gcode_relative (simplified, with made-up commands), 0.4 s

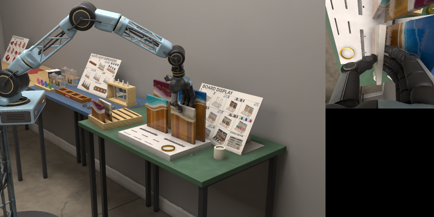R 899 -73 209, 14 18 -97, 81 55 22, 10, tips 0 -19 176, 30 15 178, 0 14 178, -30 14 178. Base. Camera 595 -2060 812, 10 95 -29, 99 -10 0

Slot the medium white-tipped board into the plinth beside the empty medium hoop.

G91 G1 X0.0 Y0.3 Z-1.4 A0.0 B0.0 C0.0 S0.0
